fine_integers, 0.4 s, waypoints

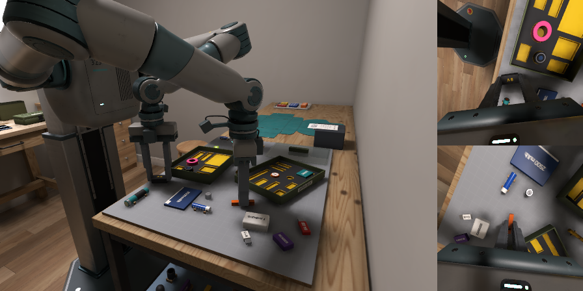R 647 -111 848, 0 0 -100, -43 90 0, 11. L 366 -96 849, 0 0 -100, 91 41 0, 47. Base. Camera 838 -605 1180, -43 84 -34, 89 45 -4
64669,-11088,84773,-6922,30595,-11,1093,36647,-9554,84860,17084,26351,-20,4697,0,0,0

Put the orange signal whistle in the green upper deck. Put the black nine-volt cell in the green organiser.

64772,-10976,87595,-7327,30509,14,47,36905,-9425,87645,17266,26254,-23,3706,6,-4,-2
